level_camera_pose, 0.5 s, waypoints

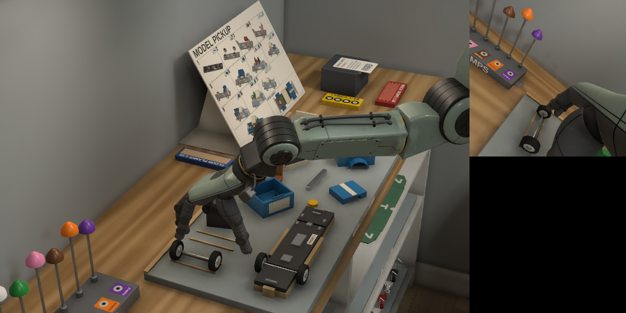R -54 849 1165, 1 100 0, -90 1 44, 115, tips 20 -13 148, 31 125 149, 8 126 150, -14 49 79. Camera 937, -1 50 87, 100 2 0
R486712541501600500410501544115t500500500i500500500m500500500r500500500

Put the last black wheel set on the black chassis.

R477712544500600500410500543115t500501500i500499500
